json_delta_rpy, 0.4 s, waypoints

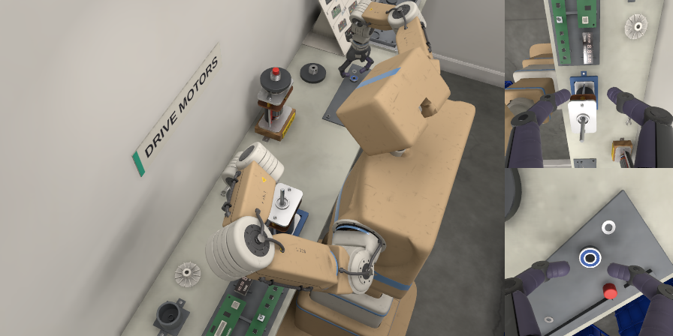R 287 -667 35, 0 0 -100, -70 -71 0, 42, tips 0 -30 130, 0 29 131. L 296 216 317, 0 0 -100, 100 1 0, 46, tips 0 31 146, 0 -31 146. Base. Camera 3 687 1388, 28 -49 -83, -89 -45 -4

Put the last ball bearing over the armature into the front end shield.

{"right": {"position": {"x": -1.9, "y": -1.2, "z": -24.9}, "thumb": {"thumb_x": 0.0, "thumb_y": 0.4, "thumb_z": -0.3}, "index": {"index_x": 0.0, "index_y": 0.4, "index_z": 0.1}}, "left": {"position": {"x": 0.0, "y": -0.2, "z": -0.1}, "rotation": {"roll": -0.1, "pitch": 0.0, "yaw": 0.0}, "grip": 0.37, "index": {"index_x": 0.0, "index_y": -0.1, "index_z": -0.1}}, "base": {"forward": 0.0, "left": -0.1, "turn_left": 0.0}}
